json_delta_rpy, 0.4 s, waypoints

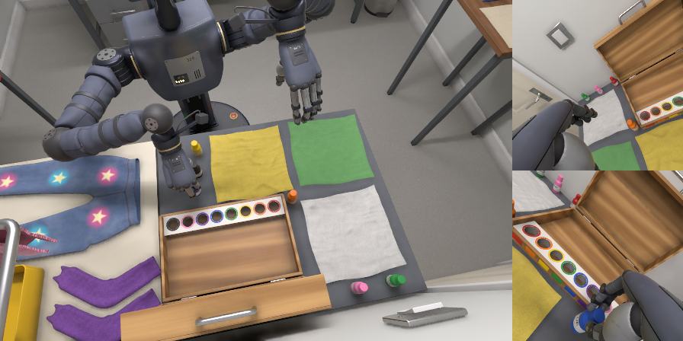R 557 -98 109, 0 0 -100, 100 0 0, 13, tips 15 31 124, 24 57 126, 6 62 125, -10 41 57, -21 40 52. L 540 189 334, 0 0 -100, -100 0 0, 96, tips 15 12 123, 21 -106 124, 4 -106 125, -13 -107 122, -28 -104 102. Base. Camera 907 -32 863, -39 14 -91, 37 93 -1

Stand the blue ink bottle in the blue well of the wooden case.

{"right": {"position": {"x": 36.5, "y": 13.4, "z": 13.9}, "grip": 0.01, "thumb": {"thumb_x": 1.2, "thumb_y": 9.3, "thumb_z": -2.4}, "index": {"index_x": -1.4, "index_y": -5.5, "index_z": -2.0}, "middle": {"middle_x": -0.1, "middle_y": -3.7, "middle_z": -1.6}, "ring": {"ring_x": -0.5, "ring_y": 1.3, "ring_z": -1.2}, "little": {"little_x": -0.2, "little_y": 1.6, "little_z": -1.5}}, "left": {"position": {"x": 0.0, "y": -0.1, "z": 0.1}}}
